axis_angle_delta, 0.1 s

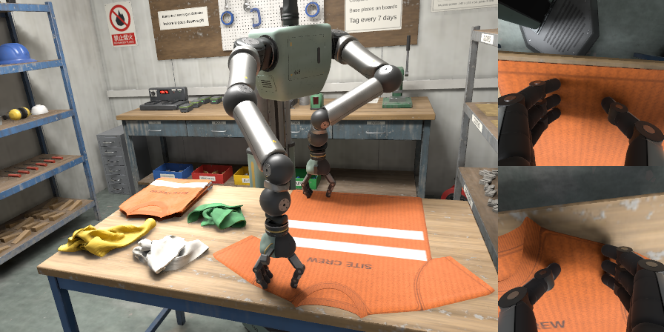R 557 -553 819, 0 0 -100, -85 -52 0, 55, tips 0 -37 145, 23 36 147, 0 36 147, -23 36 147. L 241 -64 819, 0 -1 -100, 84 54 0, 55, tips 0 38 145, 23 -36 146, 0 -36 146, -23 -36 146. Base. Camera 1221 -1103 1449, -77 55 -33, 61 79 -8

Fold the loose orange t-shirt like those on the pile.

right position: 0.0 -0.1 -0.2; rotation: 0.08 -0.96 0.28 0.1; gripper: 5.6; thumb: 0.0 0.0 0.0; index: 0.0 0.0 0.0; middle: 0.0 0.0 0.0; ring: 0.0 0.0 0.0
left position: 0.0 0.0 -0.3; gripper: 5.6; thumb: 0.0 0.0 0.0; index: 0.0 -0.1 0.0; middle: 0.0 -0.1 0.1; ring: 0.0 -0.1 0.1
base: 0.0 0.0 0.0
